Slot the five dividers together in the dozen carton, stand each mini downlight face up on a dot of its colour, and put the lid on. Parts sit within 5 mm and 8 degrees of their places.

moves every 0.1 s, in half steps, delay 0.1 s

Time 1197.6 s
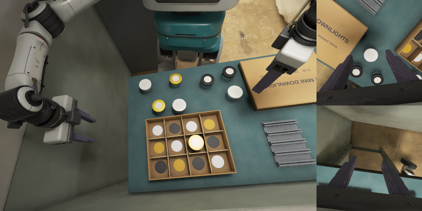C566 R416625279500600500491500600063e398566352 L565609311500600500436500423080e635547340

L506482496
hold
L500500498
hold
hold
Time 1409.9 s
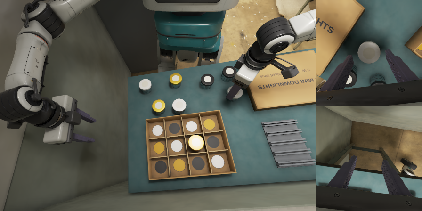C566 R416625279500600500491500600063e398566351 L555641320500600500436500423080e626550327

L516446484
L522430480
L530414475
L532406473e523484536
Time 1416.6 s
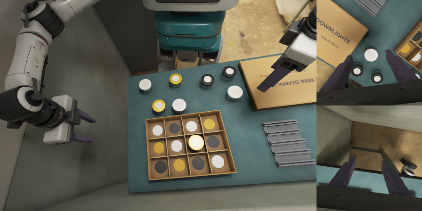C566 R416625279500600500491500600063e398566352 L566606310500600500436500423080e635546340

hold
hold
L494516504
L486534510
L478554518
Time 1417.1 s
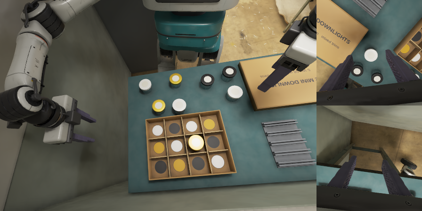C566 R416625279500600500491500600063e398566352 L566607311500600500436500423080e635546340

L470570525
L466584529e482504472
L464592529e473504464
L470586525e471510462
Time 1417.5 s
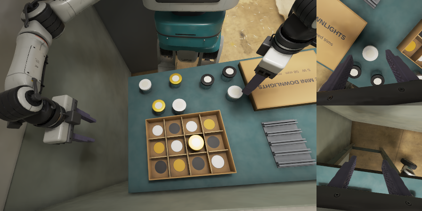C566 R416625279500600500491500600063e398566351 L560622316500600500436500423080e632547335

L478574518e477514468
L488556510
L496538504
L498520502
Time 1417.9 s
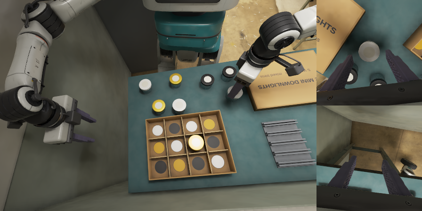C566 R416625279500600500491500600063e398566351 L555638320500600500436500423080e627550328

hold
hold
hold
L506484494
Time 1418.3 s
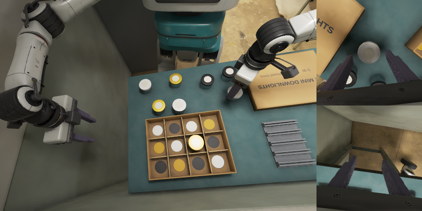C566 R416625279500600500491500600063e398566351 L555641320500600500436500423080e626551327

L512466490
L518446486
L524430482
L528414476
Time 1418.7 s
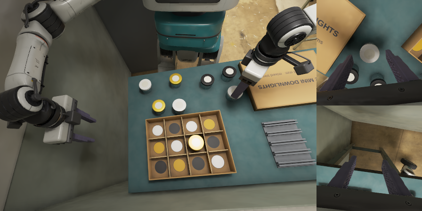C566 R416625279500600500491500600063e398566351 L558632317500600500436500423080e629550331

L532406473e519482534
L530412475
L526426480
L518446484
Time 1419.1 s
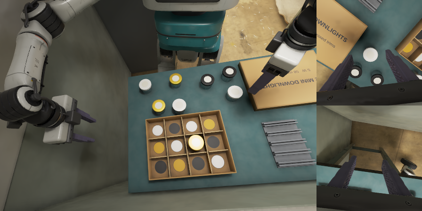C566 R416625279500600500491500600063e398566351 L564612312499600500436499423080e634547339

L512464488
L506482494
hold
hold
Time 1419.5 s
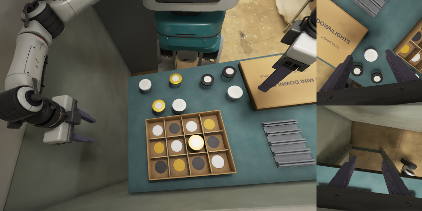C566 R416625279500600500491500600063e398566352 L566606310500600500436500423080e635546340

hold
L494516506
L486534512
L478554518
L470570525e486500480
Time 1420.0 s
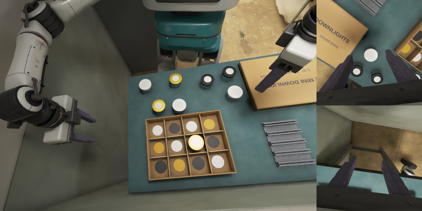C566 R416625279500600500491500600063e398566352 L565609311500600500436500423080e635547339

L464584529e480500472
L464590529e471506462
L470586525e473512462
L480574518e475514468
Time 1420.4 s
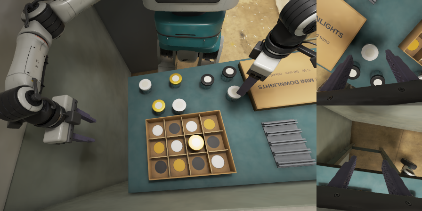C566 R416625279500600500491500600063e398566352 L558627317501600500436501423080e630547333

L488556510
L494538504
L498520502
hold
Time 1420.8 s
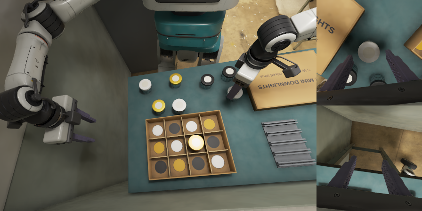C566 R416625279500600500491500600063e398566351 L555640320500600500436500423080e626550327

hold
hold
L506484496
L512468490
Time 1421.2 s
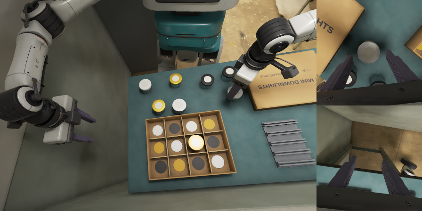C566 R416625279500600500491500600063e398566352 L555640320500600500436500423080e626550327

L518448484
L524430480
L528414476
L532406473e521482536
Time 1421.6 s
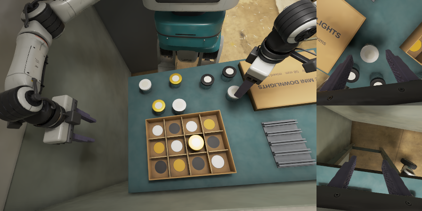C566 R416625279500600500491500600063e398566352 L559627316500600500436500423080e631549333

L530412475
L526424480500500498500
L518444486
L512464490
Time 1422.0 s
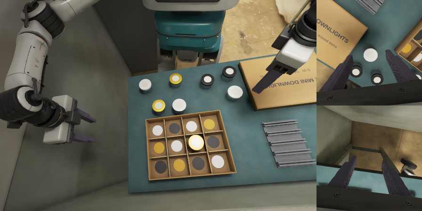C566 R416625279500600500491500600063e398566352 L565609311500600500436500423080e635547340

L506482494
hold
hold
hold
L494516506
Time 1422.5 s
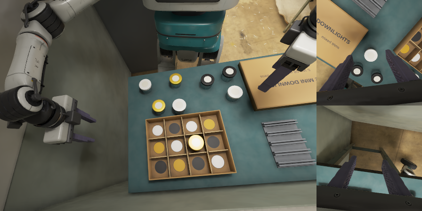C566 R416625279500600500491500600063e398566352 L566606310500600500436500423080e635546340

L486534512
L478554518
L470570525e488502480
L466586529e482502472
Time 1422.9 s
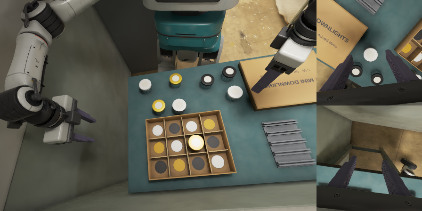C566 R416625279500600500491500600063e398566352 L563612312500600500436500423080e634547338

L467592531e473506464
L472586524
L478574518
L488556510
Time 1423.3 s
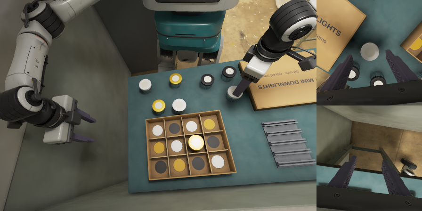C566 R416625279500600500491500600063e398566352 L557632318501600500436501423080e628548331

L494538504
L498520502
hold
hold
